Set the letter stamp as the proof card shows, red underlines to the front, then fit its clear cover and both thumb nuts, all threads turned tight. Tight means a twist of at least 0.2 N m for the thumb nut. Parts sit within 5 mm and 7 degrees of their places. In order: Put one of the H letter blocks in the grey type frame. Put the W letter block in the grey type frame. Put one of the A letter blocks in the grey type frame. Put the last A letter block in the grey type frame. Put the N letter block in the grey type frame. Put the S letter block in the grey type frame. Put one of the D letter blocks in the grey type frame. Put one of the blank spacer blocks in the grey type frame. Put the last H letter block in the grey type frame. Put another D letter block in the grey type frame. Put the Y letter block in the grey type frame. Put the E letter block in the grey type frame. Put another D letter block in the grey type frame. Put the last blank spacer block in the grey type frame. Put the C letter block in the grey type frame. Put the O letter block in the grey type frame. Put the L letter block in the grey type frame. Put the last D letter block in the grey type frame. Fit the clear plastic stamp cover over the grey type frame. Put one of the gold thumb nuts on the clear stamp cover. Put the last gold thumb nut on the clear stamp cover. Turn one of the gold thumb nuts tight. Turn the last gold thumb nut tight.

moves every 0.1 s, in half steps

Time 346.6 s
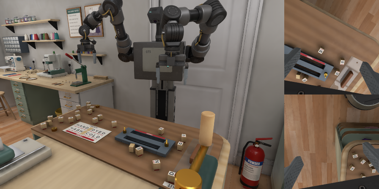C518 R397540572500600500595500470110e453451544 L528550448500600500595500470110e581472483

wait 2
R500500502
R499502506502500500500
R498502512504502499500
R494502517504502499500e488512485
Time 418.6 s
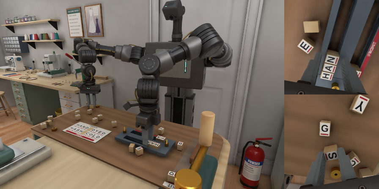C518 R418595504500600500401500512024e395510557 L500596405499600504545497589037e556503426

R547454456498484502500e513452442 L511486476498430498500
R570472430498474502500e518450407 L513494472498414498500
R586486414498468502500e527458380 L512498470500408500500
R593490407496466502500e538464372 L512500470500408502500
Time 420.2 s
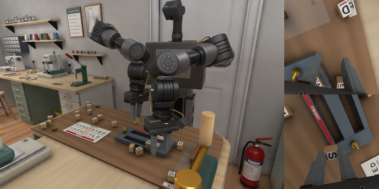C518 R490588434493599490431488429024e451494476 L509594382493600496412492453037e564512419

R584510417497470506500 L513498472503406506500e502504498
R573514426497472504500 L511500472505406507500e505512495
R550514447496480502500 L511500472505408507500e505514495
R530514466498488502500 L511500472505406507500e502510498
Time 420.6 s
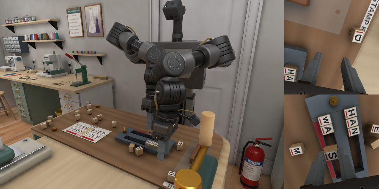C518 R505591419492599488446485417024e471498468 L512594376491599494460491409037e565514418

R510508485 L511500472505408507500e502510498
L511500472505408507500e502508498
L513502472505408509500e500508500
L511502472505408509500e494510503
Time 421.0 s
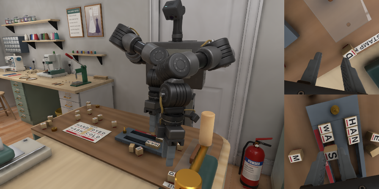C518 R507592417492599487448485416024e474499467 L514594371490599492524495403037e565516418

R500500500 L513502472507406509500e494510501
L511502474507410509500e494510499
L509502477505418509500e496510501
L507502479505430509500e494512501
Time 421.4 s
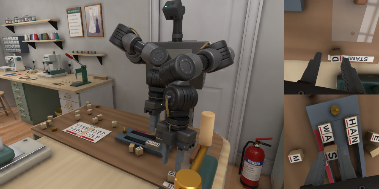C518 R507592417492599487448485416024e474499467 L516594366489599491573501431037e563518419

L506504485503450508500e496512502
L505504489502468504500e498504498
hold
L502502500500496500500
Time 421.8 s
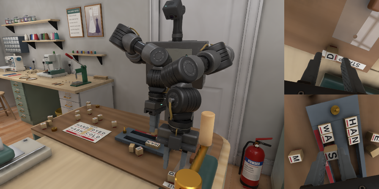C518 R507592417492599487448485416024e474499467 L517596363489599490591506459037e563519419

hold
hold
hold
R500502500 L500502500
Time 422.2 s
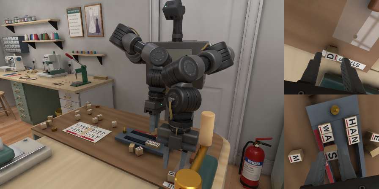C518 R507592417492599487448485416024e474499467 L517595363488599489591506459037e564519418

R500506502 L498506500
R500510502502498498500 L498510500500502500500
R500512502 L498512502500504500500
R500512500 L500512502
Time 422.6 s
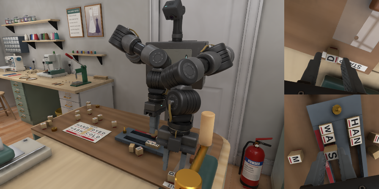C518 R507594417493599488448486416024e473500467 L517597363488599489590506457037e563520418

R500512500 L500512500
R500512500 L500512500
R500512500 L500512500
R500510500 L500510500
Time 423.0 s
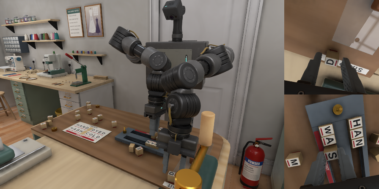C518 R507597417493599488448486416024e473502466 L517600363488599490590506457037e563522418

R502506502 L500506500
R502504504502500500500 L500504500
R502506504504500498500
R502508500507500495500 L500500502500500498484
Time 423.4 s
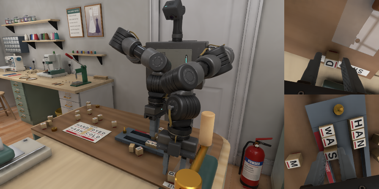C518 R507598417493599489448487416024e473503466 L517601363488599489590506457037e563522418

R504510499513500492500
R504508498515500490500 L500498500500500500500
R504508498515500490500
R504506498511500493500 L500500500
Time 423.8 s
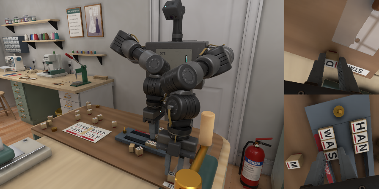C518 R507599416500600499447499415024e475506465 L517601363489599489590506457024e562522419

R502504500508500497513
R500502500 L500500502500500500496
R500502500502500500500
hold
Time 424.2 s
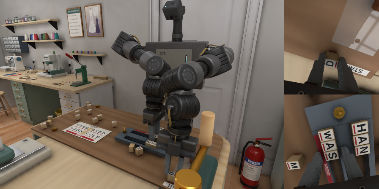C518 R507600416501600502447502415037e476507465 L517601363489599489590506457024e563522419

hold
L500500500
hold
hold
R494484503500504500500 L500484500
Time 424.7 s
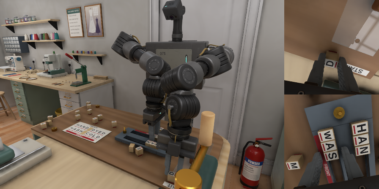C518 R507600416501600502447502415037e476507465 L517600363489599490590506457024e562522419

R487468506500512500500 L500468500500502500500
R465452511500534500500 L499448504498510498500
R444446517500556500500 L497444510498522496500
R423460526500576502500 L492456517495546493500
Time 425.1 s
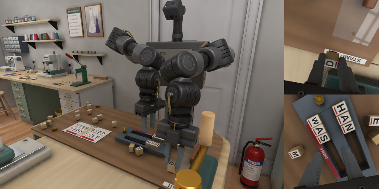C518 R499590419501600501426502433037e469502467 L517591364489599489585504448024e563516419

R409478530500590502500e417480529 L487478524493568489500
R403490531500596502500e415490531 L485494528488584487500
R405492528500594502500e422488534 L486498530488590487500
R407494530502596502500e424490538 L486498532490594487500
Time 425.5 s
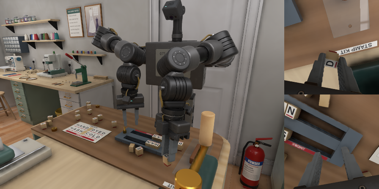C518 R480588425500600501400500493037e451500474 L514589370491599488541492409024e566510418

R405494530500596502500e425496540 L486496532490596485500
R405494532500596502500e429494543 L484496534490596485500
R405496532500596500500e433494545 L484496532492596485500
R407496530500594500500e437500544 L484498532492594483500e489480511
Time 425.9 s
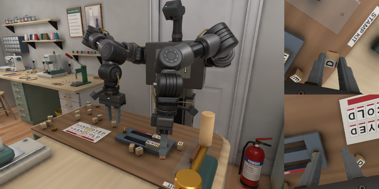C518 R461587431501600501418500558037e437498483 L511589376493599487474485405024e566503420

R407498530500594502500e443500544 L486498532492594483500e491490507
R407500528502594502500e449498543 L486498532492594483500e491488507
R405498528500596502500e449502545 L486498530494594483500e489488509
R407498530500596502500e449510545 L486500530494594483500e485486512
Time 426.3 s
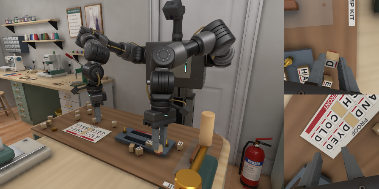C518 R442587437500600500471500596037e425498492 L508588382496599485420488442024e564501422

R405500532500596502500e458502546 L484500532494596483500e487492510
R405502530500596500500e461500543 L484500534496596482500e485488512
R405502530500596502500 L486500532496596482500e487492510
R405502530500596502500 L486498532495594480500e482488514
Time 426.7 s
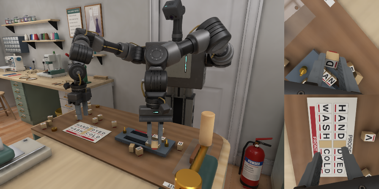C518 R422587444500600501538499592037e417500501 L505588389497599484400498506024e561499424

R405504530500594502500 L486500532495594480500e482492514
R407504530500594500500e476508531 L484500532497594480500e482490516
R405504530500596500500e480506529 L486502532497596480500e483494512
R405502528500596502500 L486500532497596480500e481496512
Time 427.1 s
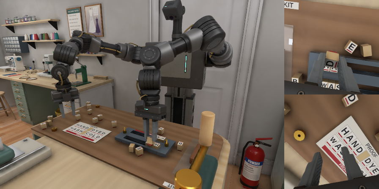C518 R403588450501600500588499548037e411502508 L502589396500598482426512567024e557497427

R407504530500594502500 L486502530499594480500e481500512
R409508530500594502500 L484502530499594480500e481500512
R409510530500592502500 L486502530499594478500e482498514
R417520525500584502500 L486502532499594478500e482500514
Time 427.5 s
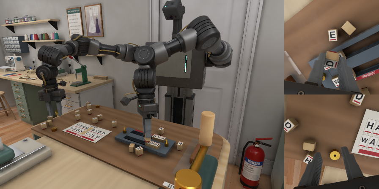C518 R384590456500600500599500484037e408507511 L499589402502598480486520597024e553497430

R426528524500574502500 L486504532501594478500e480502515
R448528517500552502500 L487506528501584480500e481504512
R467522508500532502500 L489510526502574482500e483508510
R486514504500514500500 L492512519500554488500e490512503
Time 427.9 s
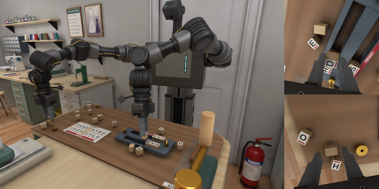C518 R374595459500600500588500452037e408513509 L496591408504598479542517589024e549497433

R496504501498506500500 L495510511501534492500e492510503
L501506504501516496500
hold
hold
hold
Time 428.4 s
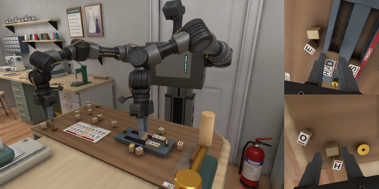C518 R374595459500600500587500451037e407514509 L496592408504598479552515584024e549499433

R502502500 L500502500
R502506500500502500500 L500506500498500502500
R502510502 L498510502496500502500
R502510502502504500500 L498512502496500502500
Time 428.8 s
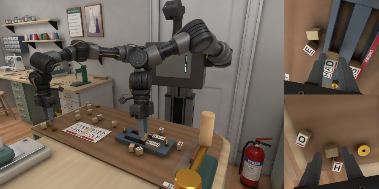C518 R374597459500600500587500450037e407514509 L496593409503597478552517584024e549499432

R502510502 L498512502
R500510500 L500512500
R500512500 L500512498
R502512500 L500512500
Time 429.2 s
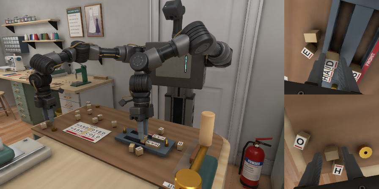C518 R374599459500600500586500449037e408516509 L495595409503597478552518584024e549501432

R502510500 L500510500
R500506500 L502508502
R500504500 L504504503
L504504503502500498500
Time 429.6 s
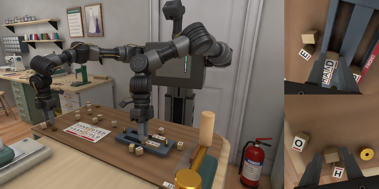C518 R375601459500600501586500449037e407517509 L496597409503597477552518584024e548502432

R500500500500500500484 L502506500506500497500
R500500500 L504510498511500493500
L503510496515500490500
L502510498515500490500
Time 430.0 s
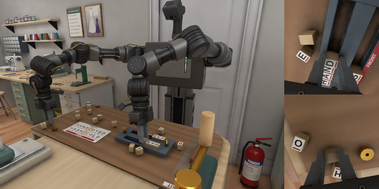C518 R374601459500600501586500449024e408517508 L496599408508599485553508585024e546505433

L500506498511500494500
L502504498507500495513
R502498500498500502496
L500500500502500500500
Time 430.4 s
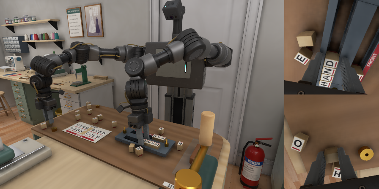C518 R375601459500600500586500450024e407517509 L496600408511599490553503585037e543507435

R500498502500500500500
hold
hold
R500498500 L502498498500500500504
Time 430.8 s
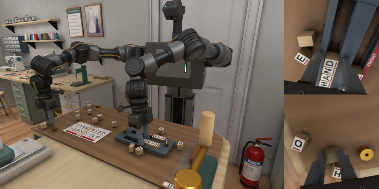C518 R375601459500600500586500450024e407517509 L496600408511599490553502585041e543507435

R500486500 L505484495
R502466500 L515468488
R515440494498496500500e503456506 L536452469
R537424487498488500500e505438509 L562448450
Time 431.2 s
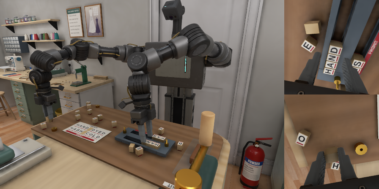C518 R376593458500600499587500451024e407513510 L501593403511599490553503585041e546503433

R569430473498474502500e507436511 L586458428
R596452461498464502500e512446502 L596480419
R615472453498458502500e516458496 L603494410
R623486450498454502500e520472483 L599500410e573510456
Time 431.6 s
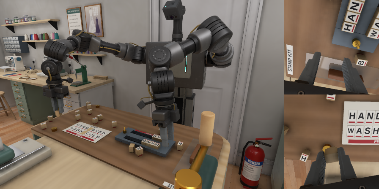C518 R396583450498600498597502475024e410501511 L520589387511599491553502585041e561498424

R625494450498452502500e525480473 L590502420e564514462
R627494449496452502500e531484460 L578504433
R627494449496454502500e537484455 L557504454
R627496451497454504500 L535504471
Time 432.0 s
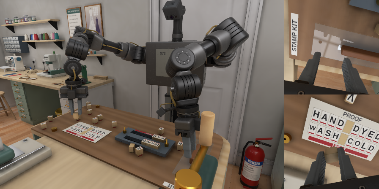C518 R418583441496600496600504504024e416498504 L533590375511599491553502585041e572500418

R626498447497452504500 L514500486e509506495
R625500450499452504500 Le504506498
R625502450499452504500
R627502449499452506500
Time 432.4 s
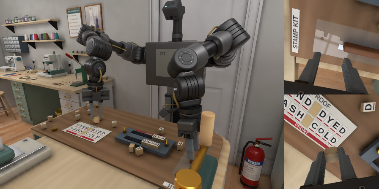C518 R447583429495600492591508541024e428496491 L535590373511599491553502585041e574501418

R625504450499454506500e585492437
R625506450499454506500e591492440
R625508450499452506500e599498441
R623512450497454506500e598510445
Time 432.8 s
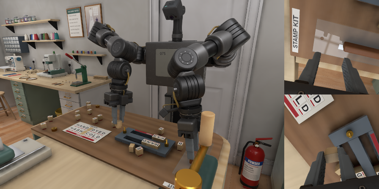C518 R472584419493599490572512568024e446495478 L535590373511599490553502585041e574501418

R613526453499458506500e593522452
R596538461499464506500e583534457
R567536473499474504500e561530470 L500500500
R540526483498484502500
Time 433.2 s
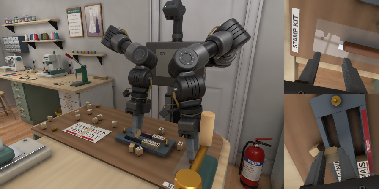C518 R490591411492599487554515583024e463500469 L535590373511599490553502585041e574501418

R517512492
R506504499
hold
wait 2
R500502500
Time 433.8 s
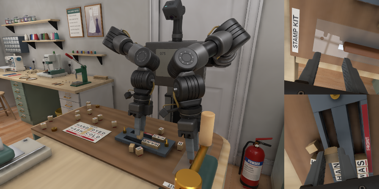C518 R492592411492599487553515584024e466501468 L535590373511599490553502585041e574501418

R500508500500498500500
R500512502
R500512502
R500510500
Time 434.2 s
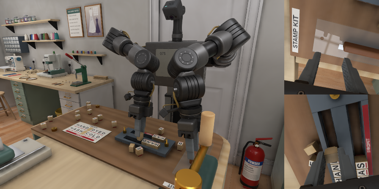C518 R492594411492599487552515584024e465503468 L535590373511599490553502585041e574501418

R500512500
R500512500
R500512500
R500510500
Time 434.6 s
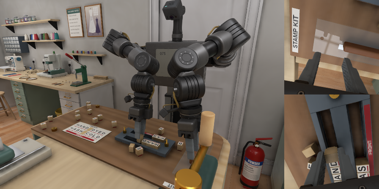C518 R492596411492599487552515584024e465504468 L535590373511599490553502585041e574501417

R502508502
R502504504
R502504504502500500500
R502506500506500497500
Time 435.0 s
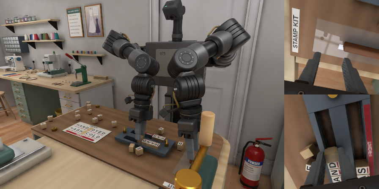C518 R492597411492599487552515584024e465505467 L535590373511599490553502585041e574501418

R502510498511500493500
R502510498515500490500
R502510498515500492500
R504506498513500492500
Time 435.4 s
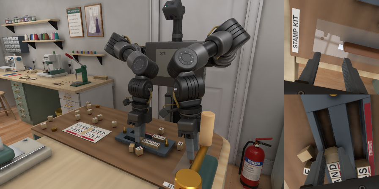C518 R492599411497600496553505585024e468508466 L535590373511599490553502585041e574501417

R504504498509500495513
hold
hold
R498500500
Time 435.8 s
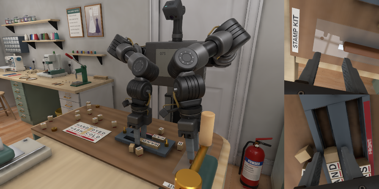C518 R493600410500600501553500585037e471510465 L535590373511599490553502585041e574501418

hold
hold
R500496500
R494486503500496500500
